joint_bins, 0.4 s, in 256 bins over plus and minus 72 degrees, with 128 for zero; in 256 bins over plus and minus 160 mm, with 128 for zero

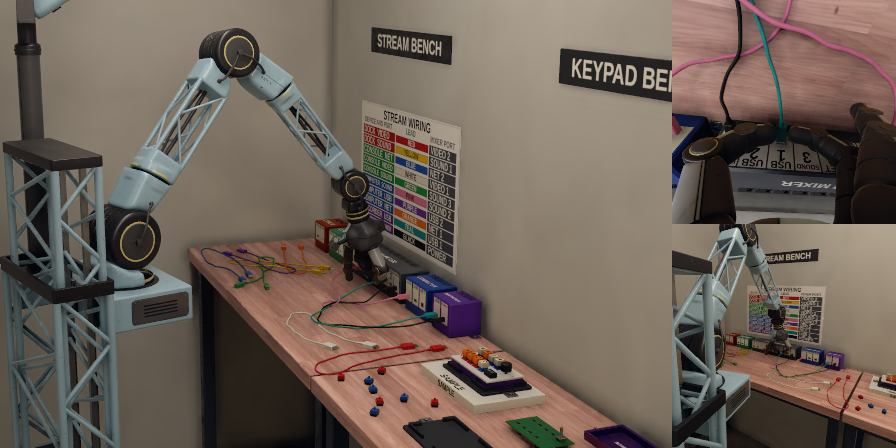R joints -7 33 -13 110 15 23 -97, 754 -46 46, 27 -4 -96, 17 99 1, 12, tips 0 -21 159, 30 95 176, 0 15 161, -30 95 176. Torso joints 469. Base. Camera -899 -2158 818, 57 79 -23, 81 -58 1

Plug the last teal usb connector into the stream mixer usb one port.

126 129 126 126 128 134 131 27 128 129 128 128 132 126 128 129 128 128 133 126 128 128 128 128
